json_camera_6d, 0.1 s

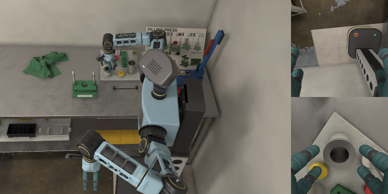R -248 -202 1887, -11 62 78, -68 -61 40, 56, tips 19 -36 131, 19 36 131, -19 36 131, -19 -36 131. L -203 289 1107, -10 62 78, 2 -78 63, 112, tips 19 66 131, 19 -66 131, -19 -66 131, -19 66 131. Base. Camera 1450, 10 -62 -78
{"right": {"position": [-0.248, -0.202, 1.887], "rotation": [-0.724, 0.485, -0.491, -0.681, -0.614, 0.398], "gripper": 0.056, "thumb": [0.019, -0.036, 0.131], "index": [0.019, 0.036, 0.131], "middle": [-0.019, 0.036, 0.131], "ring": [-0.019, -0.036, 0.131]}, "left": {"position": [-0.203, 0.289, 1.107], "rotation": [-0.995, -0.078, -0.069, 0.018, -0.780, 0.626], "gripper": 0.112, "thumb": [0.019, 0.066, 0.131], "index": [0.019, -0.066, 0.131], "middle": [-0.019, -0.066, 0.131], "ring": [-0.019, 0.066, 0.131]}, "base": [0.000, 0.000, 0.000]}

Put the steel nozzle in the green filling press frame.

{"right": {"position": [-0.249, -0.201, 1.888], "rotation": [-0.724, 0.485, -0.491, -0.682, -0.614, 0.397], "gripper": 0.056, "thumb": [0.019, -0.037, 0.131], "index": [0.019, 0.036, 0.131], "middle": [-0.019, 0.036, 0.131], "ring": [-0.019, -0.037, 0.131]}, "left": {"position": [-0.204, 0.289, 1.107], "rotation": [-0.995, -0.079, -0.069, 0.018, -0.780, 0.625], "gripper": 0.112, "thumb": [0.019, 0.066, 0.131], "index": [0.019, -0.066, 0.131], "middle": [-0.019, -0.066, 0.131], "ring": [-0.019, 0.066, 0.131]}, "base": [0.000, 0.000, 0.000]}
